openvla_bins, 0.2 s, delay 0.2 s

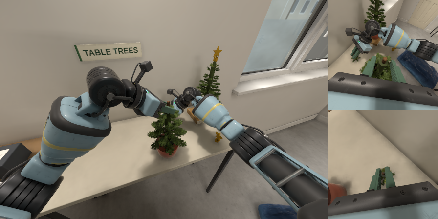R -1 38 675, -66 53 53, 15 -60 78, 13. L 12 -7 401, 67 20 72, 56 49 -66, 40. Base. Head -13 37. Camera 1291, 0 -80 -60

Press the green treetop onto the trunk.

129 109 107 128 130 129 0 107 131 118 129 127 128 92 128 128 128 128 128
